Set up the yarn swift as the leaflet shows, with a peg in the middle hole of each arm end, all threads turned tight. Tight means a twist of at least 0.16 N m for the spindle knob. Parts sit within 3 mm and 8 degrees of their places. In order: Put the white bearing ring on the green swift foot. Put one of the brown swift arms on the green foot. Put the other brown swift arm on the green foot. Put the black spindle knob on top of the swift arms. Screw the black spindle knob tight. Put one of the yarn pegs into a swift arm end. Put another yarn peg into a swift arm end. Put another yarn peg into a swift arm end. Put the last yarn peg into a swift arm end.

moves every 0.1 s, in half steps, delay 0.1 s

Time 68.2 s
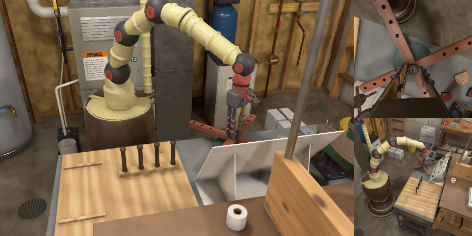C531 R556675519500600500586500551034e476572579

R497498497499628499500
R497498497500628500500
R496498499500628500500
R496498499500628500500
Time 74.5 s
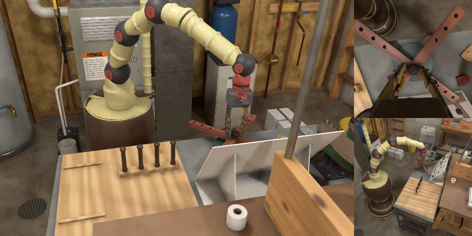C531 R556675519500600500597500524043e476572579

R497496500500472500500
R499496501501564499500
R497496503501616499500
R496496499499626499500
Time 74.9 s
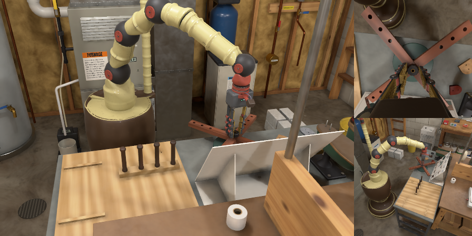C531 R556675520500600500596500526035e476572579

R496496499500628500500
R496496499500628500500
R494496500500628500492
R494496500500628500500
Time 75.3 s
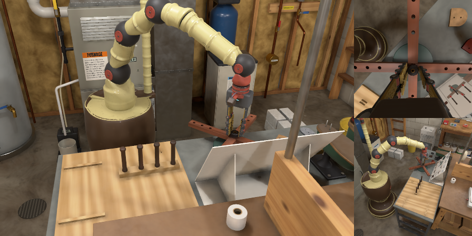C531 R556675520500600500581500441034e476572579

R494496500500628500500
R494496500500628500500
R493496501500628500500
R493496501500628500500
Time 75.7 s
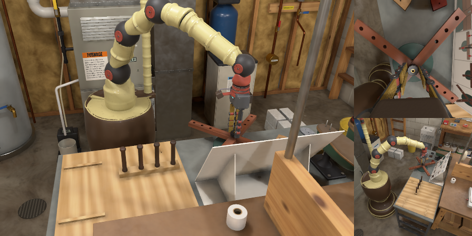C531 R556675519501600500504500400034e476572579

R493496501500628500500
R493496501500628500500
R494496503501626501500
R494496503501626501500
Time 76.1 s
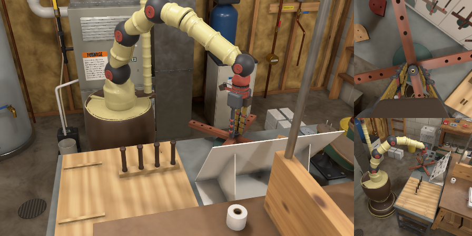C531 R556675519501600499425500434034e475571579

R494496503500628500500
R494496503500628500500
R496496501500628500500
R496496501500628500500
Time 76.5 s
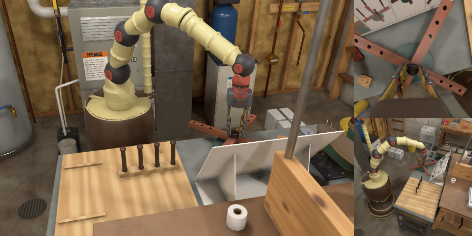C531 R556675519500600499401500517034e475571579

R496496501500628500500
R496496501501626499500
R496496501500626500500
R497496500500628500510
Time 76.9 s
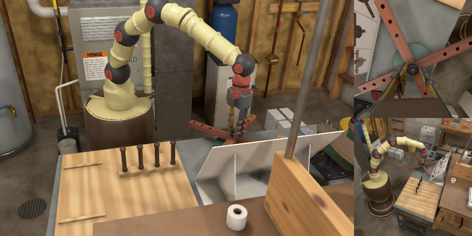C531 R556675519500600500452500588034e476572579

R497496500500628500509
R497496500499620499500
R497496500499578499500
hold
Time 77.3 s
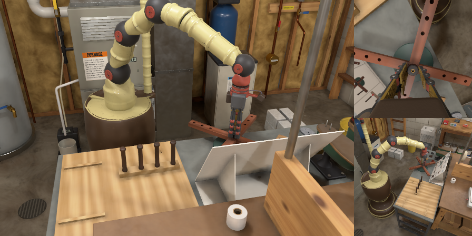C531 R556676520500600500534500594034e476572579

hold
hold
hold
R497496503500500500500
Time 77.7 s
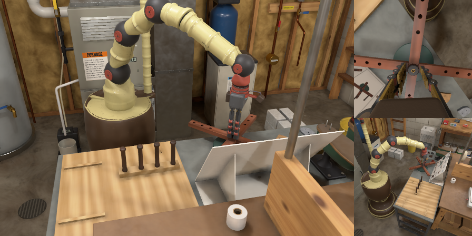C531 R556675519500600500539500592043e476572579

hold
hold
R497498500
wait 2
R497496500500450500500
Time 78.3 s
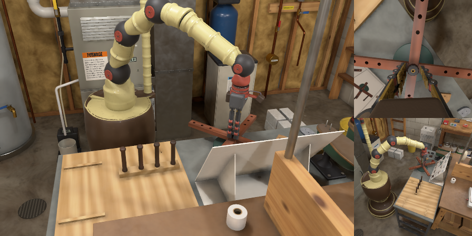C531 R556676519500600500539500592043e476572579

R497496500500400500500
R499496501500376500500
R499496501500374500500
R496496501500372500500
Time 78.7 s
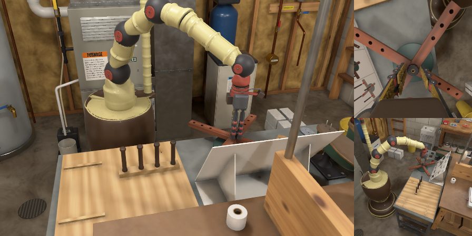C531 R556676519500600500486500599043e476572579

R496496501500372500500
R497496500500374500500
R497496500500374500500
R497496500500374500500
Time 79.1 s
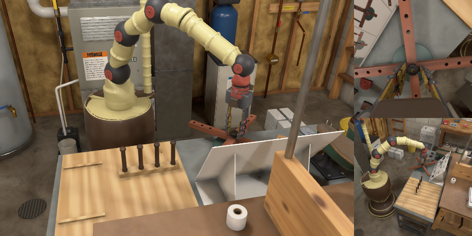C531 R556676519500600500414500551043e476572579

R497496500500374500500
R499496501500374500500
R499496501500372500500
R496496501500372500500
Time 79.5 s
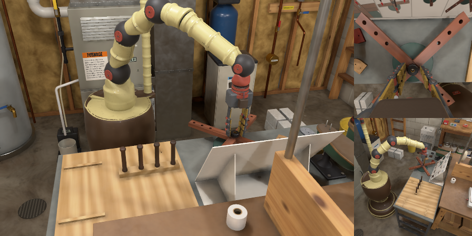C531 R556676519500600500406500465043e476572579

R497496500500374500500
R497496500499374501500
R497496500500374500500
R497496503500372500500
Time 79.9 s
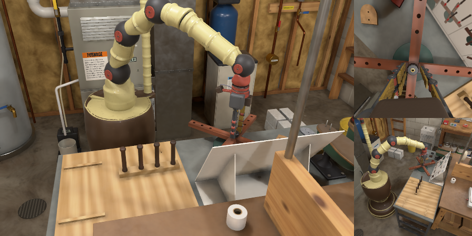C531 R556675519500600500469500405043e476572579

R497496500500372500500
R499496501500374500500
R497496500500374500500
R497496500500374500500
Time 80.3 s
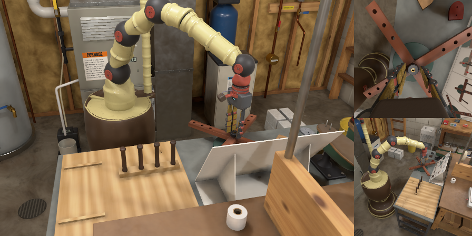C531 R556675519500600500555500416043e476572579

R497496500500374500500
R499496501500374500500
R499498501500372500485
R496496501500372500500
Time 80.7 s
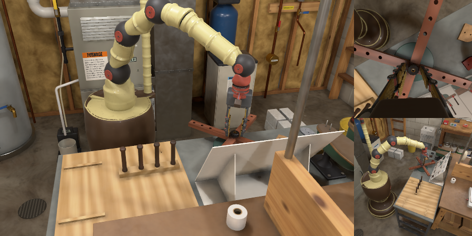C531 R556675519500600500599500490043e476572579

R496496501500390500500
R497496500501472499500
R497498500501564499500
R497498500500616500500
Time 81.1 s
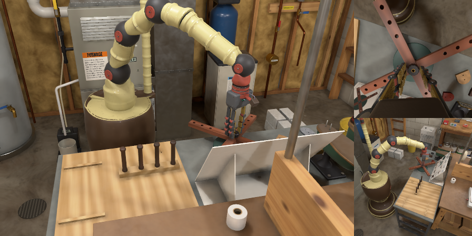C531 R556675519500600500585500552039e476572579

R496496501500628500500
R496496501500628500500
R496496501500628500492
R494496500500628500500
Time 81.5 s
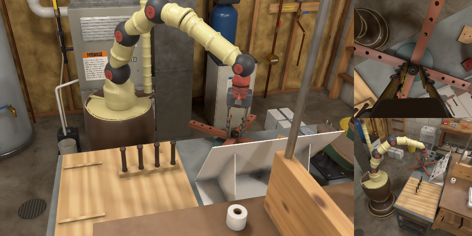C531 R556676519500600500595500470034e476572579

R494496500500628500500
R494496500500626500500
R494496500500626500500
R494496500500628500500
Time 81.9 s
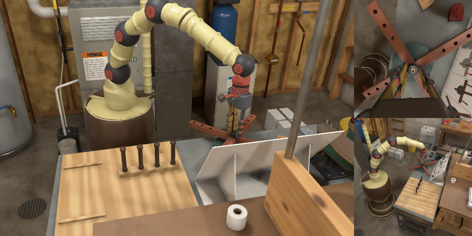C531 R556676519500600500536500407034e476572579

R494496500500628500500
R496496501500626500500
R496496501500626500500
R496496501500628500500
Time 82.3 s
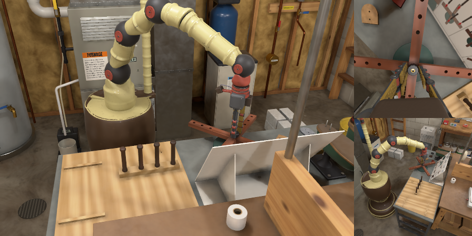C531 R556676519501600500450500413034e476572579

R496496501500628500500
R496496501500628500500
R496496501500626500500
R496496501500626500500
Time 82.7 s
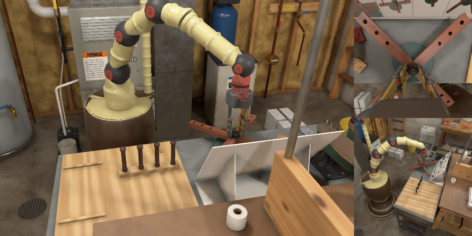C531 R556676519500600500401500485034e476572579

R496496501500626500500
R496496501500628500500
R496496501500628500500
R496496501500628500500
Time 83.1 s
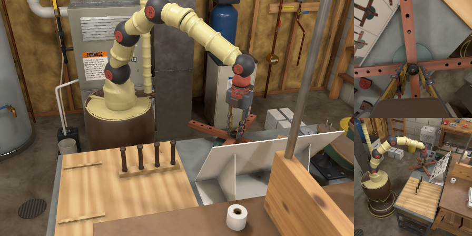C531 R556676519500600500426500567034e476572579

R496496501500628500510
R496496501500626500509
R496496501500618500500
R496496501500578500500
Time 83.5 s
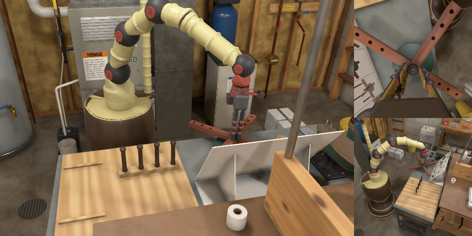C531 R556676519500600500507500600034e476572579

R497496500
hold
R499498501500500500500
hold
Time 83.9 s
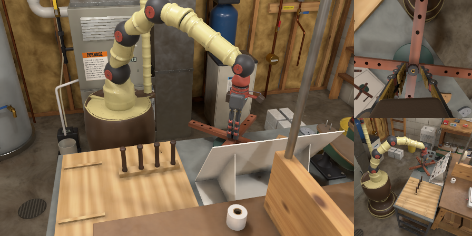C531 R556676519500600500540500592043e476572579

hold
hold
R497496500500450500500
R497496500500400500500
R497496500500374500500
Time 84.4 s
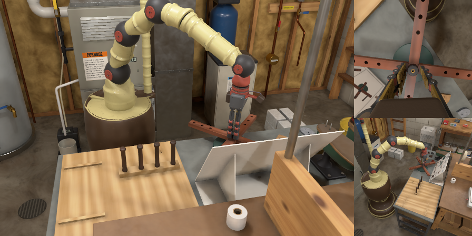C531 R556676519500600500530500595043e476572579

R497496500500374500500
R497496500500374500500
R499496501500372500500
R499496501500372500500
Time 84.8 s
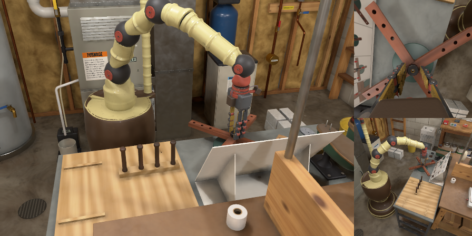C531 R556676519500600500445500584043e476572579

R496496501500372500500
R496496501500374500500
R497496500500374500500
R497496500500374500500
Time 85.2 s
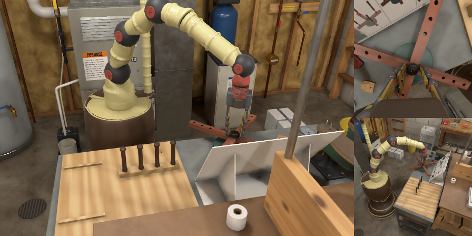C531 R556676519500600499400500509043e476572579

R497496500501372501500
R497496500501372501500
R499496501500374500500
R499498501500374500500
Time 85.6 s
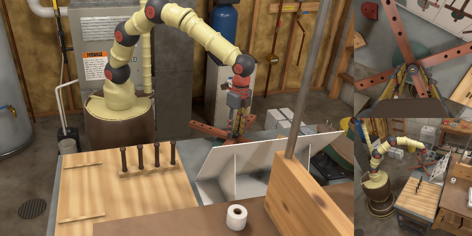C531 R556676519500600500431500428043e476572579

R496496501500374500500
R497496500500372500500
R497496500500372500500
R499496501500372500500
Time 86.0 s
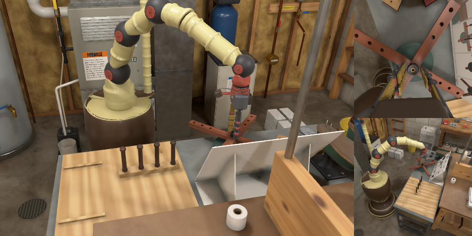C531 R556676519500600500513500401043e476572579

R499496501500374500500
R497496500500374500500
R497496500500374500500
R496496501500372500500
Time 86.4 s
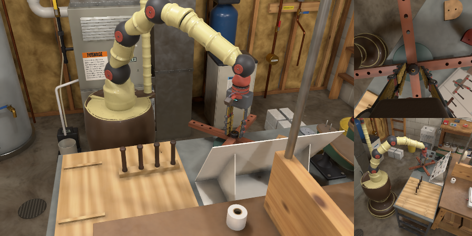C531 R556676519500600500586500448043e476572579

R496496501500372500485
R497496500500374500500
R499496501500390500500
R499496501500472500500
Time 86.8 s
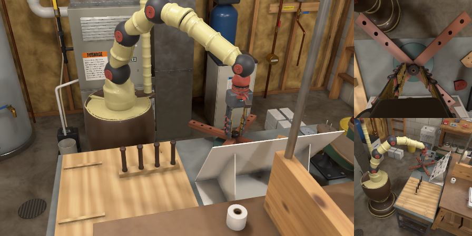C531 R556676519500600499594500535043e476572579

R496496501500564500500
R496496499500616500500
R496496499499628499500
R496496499499630499491
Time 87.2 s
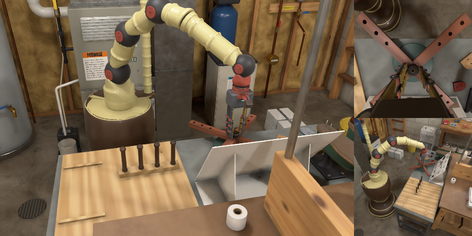C531 R556676520500600500599500516034e476572579

R494496500500630500500
R494496500500628500500
R494496500500628500500
R494496500499628499500
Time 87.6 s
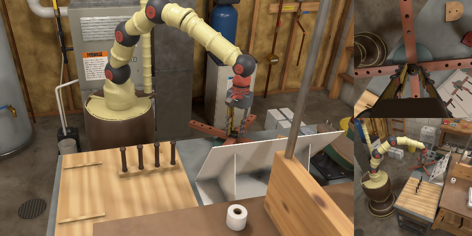C531 R556676520500600500574500433034e476572579

R494496500499630499500
R493496501500630500500
R493496501500630500500
R493498501500628500500
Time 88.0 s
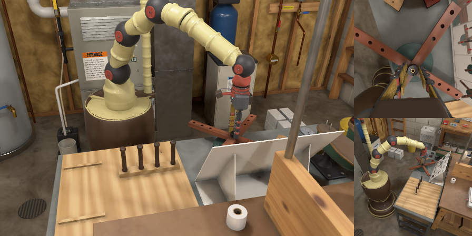C531 R556676519500600500493500400034e476572579

R494498503500628500500
R494498503500628500500
R494498503500628500500
R494498503500630500500
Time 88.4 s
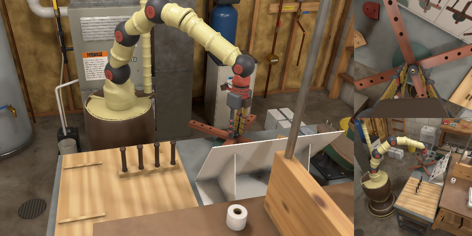C531 R556676519500600499418500443034e476572579

R496498501500630500500
R496498501500628500500
R496498501500628500500
R496498501501628499500
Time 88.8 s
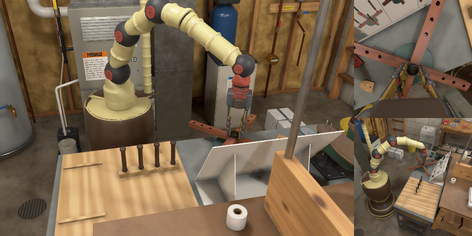C531 R556676519500600499404500529034e476572579

R496498501500628500500
R496498501500626500500
R497498500499626499510
R497498500499628499509
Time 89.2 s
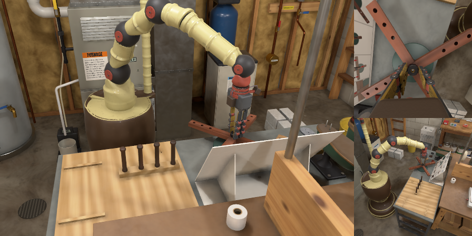C531 R556676519500600500462500593034e476572579

R497498500500620500500
R497496500500578500500
hold
hold
